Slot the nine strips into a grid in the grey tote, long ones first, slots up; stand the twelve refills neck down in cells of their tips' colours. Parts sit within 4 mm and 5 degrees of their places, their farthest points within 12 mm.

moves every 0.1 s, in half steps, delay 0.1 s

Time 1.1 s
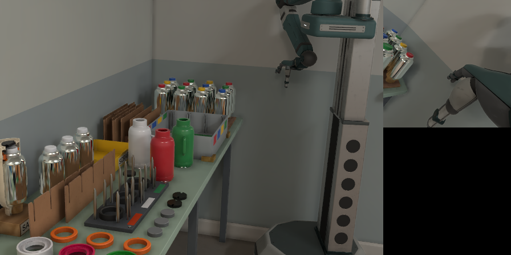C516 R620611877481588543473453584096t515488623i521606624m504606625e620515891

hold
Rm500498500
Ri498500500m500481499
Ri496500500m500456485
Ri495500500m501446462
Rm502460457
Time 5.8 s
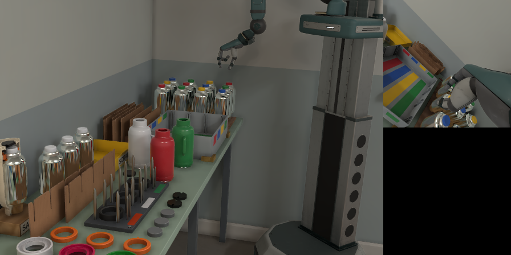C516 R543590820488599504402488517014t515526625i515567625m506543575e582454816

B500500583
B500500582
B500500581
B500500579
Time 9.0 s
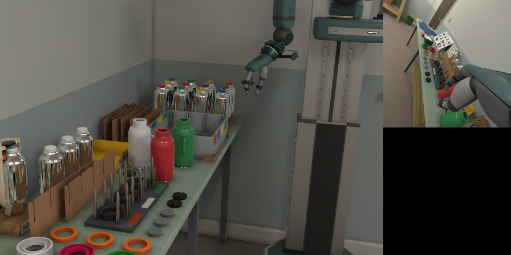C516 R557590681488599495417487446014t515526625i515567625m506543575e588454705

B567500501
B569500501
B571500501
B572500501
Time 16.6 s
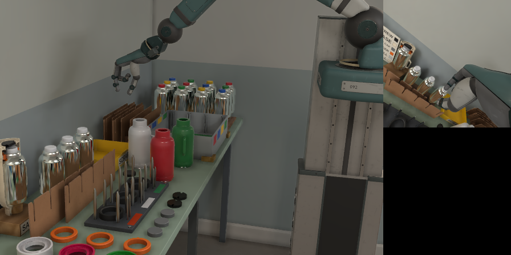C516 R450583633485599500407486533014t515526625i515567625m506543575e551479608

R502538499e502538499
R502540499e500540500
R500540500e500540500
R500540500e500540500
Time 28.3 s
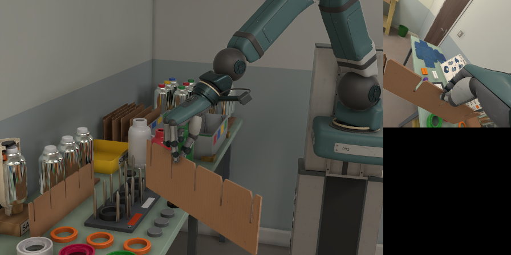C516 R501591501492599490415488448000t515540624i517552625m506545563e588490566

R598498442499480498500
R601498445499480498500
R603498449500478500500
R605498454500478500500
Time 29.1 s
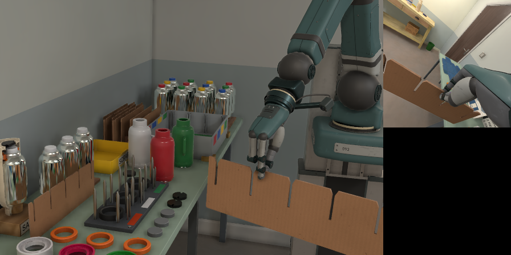C516 R545590482496599487437487424000t515540624i517552625m506545563e604485568

R612498479499478498500
R613498488499478498500
R615498493499476498500
R613498498499476498500
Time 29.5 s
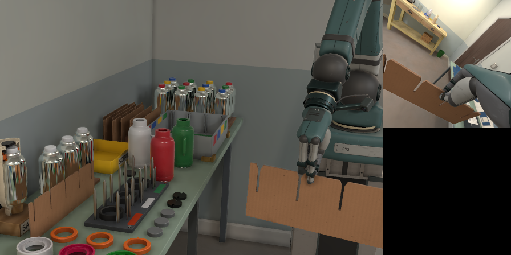C516 R568590479498599487450487414000t515540624i517552625m506545563e611483572

R601498503499478498500
R586500506499482498500
R564500506499486498500
R544498503499492498500
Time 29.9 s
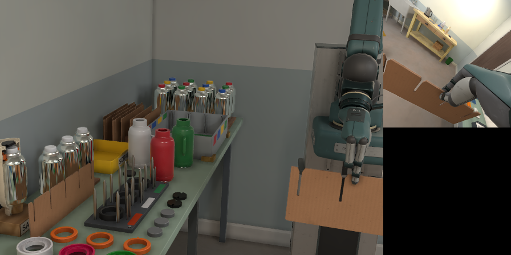C516 R588590480500599486464487408000t515540624i517552625m506545563e615482578

R523500500501496497500
hold
hold
hold
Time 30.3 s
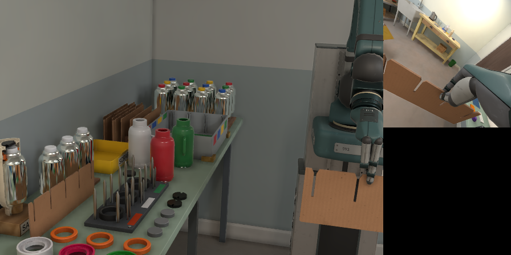C516 R592590480501599486466488407000t515540624i517552625m506545563e616482578

hold
hold
B499500500
B494500500
B487500500
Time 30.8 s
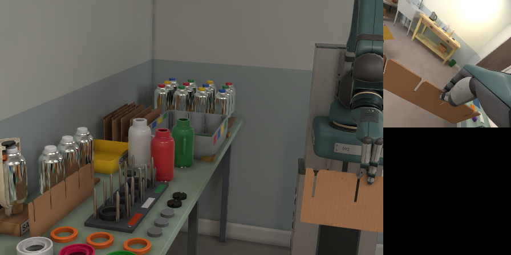C516 R592590481501599487466488407000t515540624i517552625m506545563e616482579

B480500500
B474500500
R501498502 B468500499
Rt507531484i507469483 B462500499
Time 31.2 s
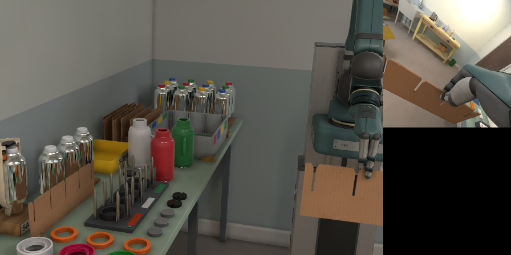C516 R594590492501599487466488407000t515540624i517552625m506545563e618482590

B456500499
B451500499
B447500498
B442500498
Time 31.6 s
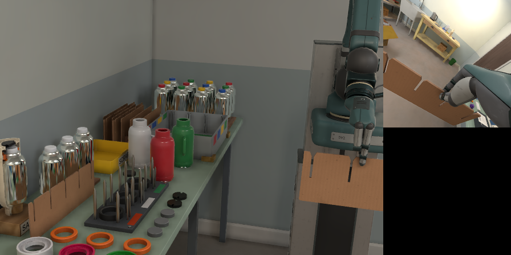C516 R598589513501599487466488407000t516540624i517552626m506545563e622482611

B438500499
B435500499
B433500498
B431500498
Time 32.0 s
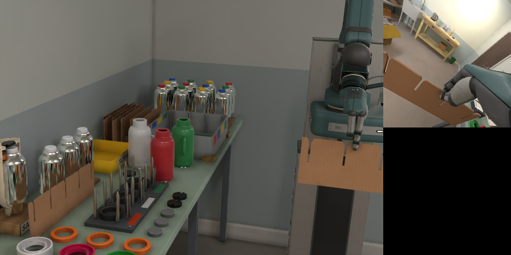C516 R603589541501599486465488407000t516540624i517552626m506545563e627482639

B429500498
B428500498
B428500498
B429500499
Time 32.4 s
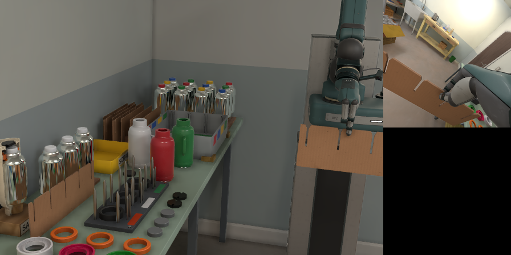C516 R609589572501599486465488407000t516540624i517552626m506545563e633482670

B430500499
B432500499
B433500498
B436500498
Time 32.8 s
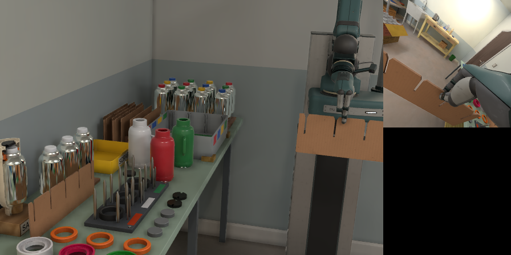C516 R614589602501599486464488407000t516540624i517552626m506545563e640482700

B440500498
B445500499
B449500499
B454500499
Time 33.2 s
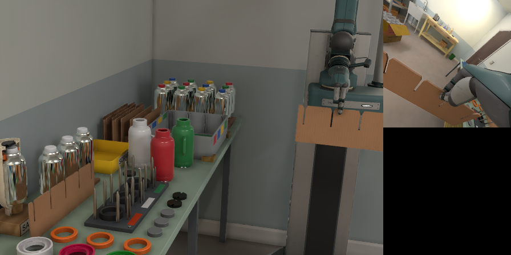C516 R619589627501599486464488407000t516540624i517552626m506545563e645482724

B459500499
B464500499
B470500499
B477500500
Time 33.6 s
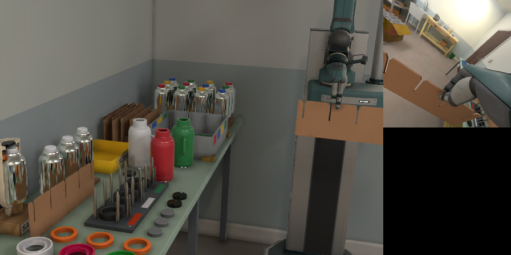C516 R622589643501599486464488408000t516540624i517552626m506545563e648482740

B484500500
B490500500
hold
B500500497
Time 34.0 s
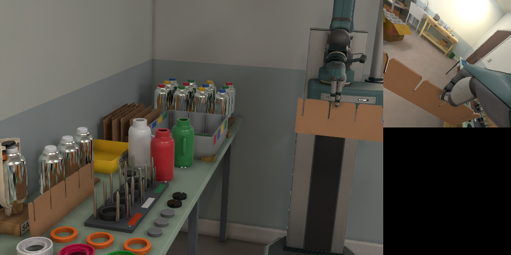C516 R623589648501599486464488408000t516540624i517552626m506545563e649482745

B501500490
B500500482
B500500476
B500500470
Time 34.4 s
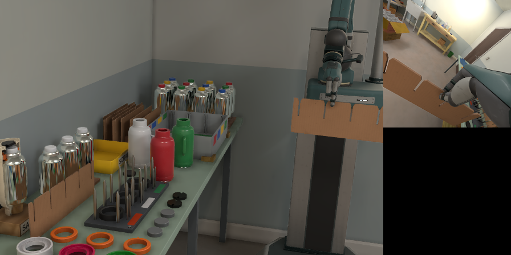C516 R617589649500599486459488409000t516540624i517552626m506545563e648482745

R498500501 B500500463
B500500457
B500500451
B500500446
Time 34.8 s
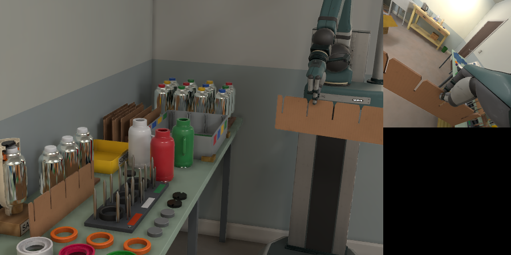C516 R602589655499599486448488416000t516540624i517552626m506545563e645482746

B500500441
B500500436
R498500501 B499500432
B500500428
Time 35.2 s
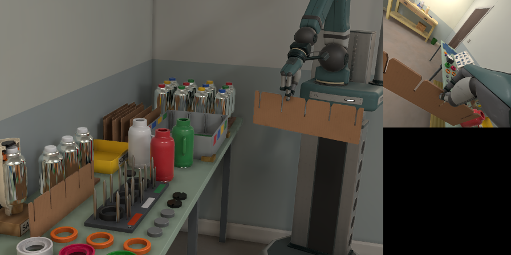C516 R581589667496599487433488427000t516540624i517552626m506545563e641482749

B500500425
B500500422
B500500420
B500500418
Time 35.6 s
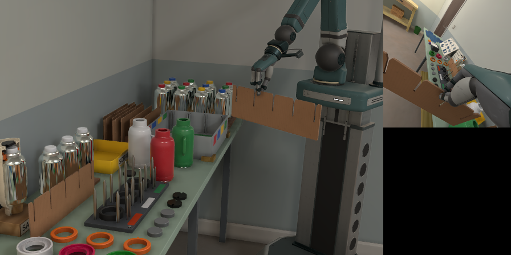C516 R559589688493599488417488445000t516540624i517552626m506545563e636482752

B500500417
B500500416
B500500416
B500500417
